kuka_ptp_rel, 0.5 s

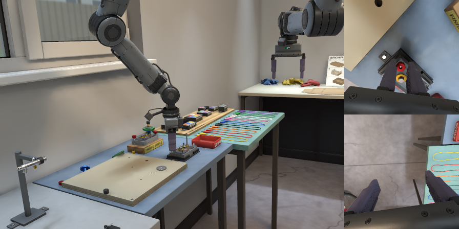R joints 16 -5 -17 81 -1 -98 19, 508 -95 1100, 0 0 -100, 0 100 0, 94. L joints -8 30 -28 72 -31 -45 -5, 261 314 850, 1 1 -100, 89 45 1, 24. Torso joints 764. Base. Camera -828 -188 1239, 89 40 -21, 40 -91 -6

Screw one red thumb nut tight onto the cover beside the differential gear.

R: PTP_REL {A1 0.06, A2 -0.02, A3 0.01, A4 -0.06, A5 0.00, A6 0.02, A7 0.00}
L: PTP_REL {A1 -6.60, A2 -14.00, A3 21.44, A4 0.95, A5 7.76, A6 -8.43, A7 31.19}
